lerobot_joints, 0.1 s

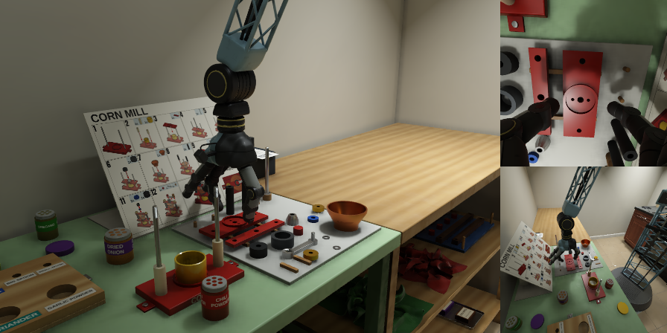R joints 30 70 6 83 -12 28 5, 720 -316 58, 0 0 -100, 93 -37 0, 71, tips 0 -48 176, 30 124 157, 0 46 178, -30 124 157. Torso joints 810. Camera 320 546 431, 37 -89 -28, -92 -38 -1
{"j1.pos": 30.0, "j2.pos": 69.9, "j3.pos": 6.4, "j4.pos": 82.9, "j5.pos": -12.4, "j6.pos": 28.2, "j7.pos": 4.9, "grip.pos": 46, "thumb_x.pos": 0.0, "thumb_y.pos": -48.1, "thumb_z.pos": 175.8, "index_x.pos": 30.3, "index_y.pos": 124.4, "index_z.pos": 156.9, "middle_x.pos": 0.0, "middle_y.pos": 46.0, "middle_z.pos": 178.1, "ring_x.pos": -30.3, "ring_y.pos": 124.5, "ring_z.pos": 156.9, "t1.pos": 810.4}

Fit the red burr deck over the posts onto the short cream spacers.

{"j1.pos": 29.8, "j2.pos": 71.9, "j3.pos": 6.1, "j4.pos": 81.8, "j5.pos": -12.4, "j6.pos": 27.1, "j7.pos": 4.9, "grip.pos": 47, "thumb_x.pos": 0.0, "thumb_y.pos": -49.0, "thumb_z.pos": 175.8, "index_x.pos": 30.3, "index_y.pos": 124.0, "index_z.pos": 157.4, "middle_x.pos": 0.0, "middle_y.pos": 46.3, "middle_z.pos": 178.1, "ring_x.pos": -30.3, "ring_y.pos": 124.3, "ring_z.pos": 157.4, "t1.pos": 810.5}
